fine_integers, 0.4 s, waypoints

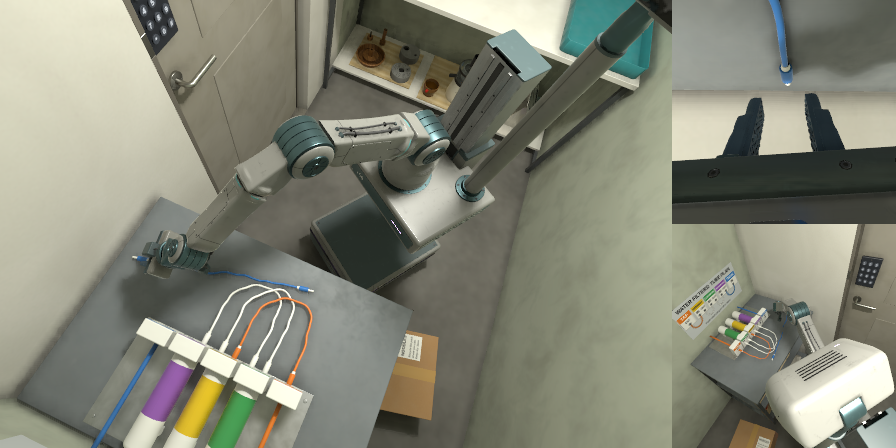R 805 -128 63, 50 -49 -72, 69 72 -1, 36. Base. Camera 598 305 1004, -27 -26 -93, -85 52 10
80459,-12821,6316,8892,22352,-3767,3566,0,0,0

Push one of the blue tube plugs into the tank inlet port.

82726,-14530,2707,8610,22296,-3595,3566,-7,0,2
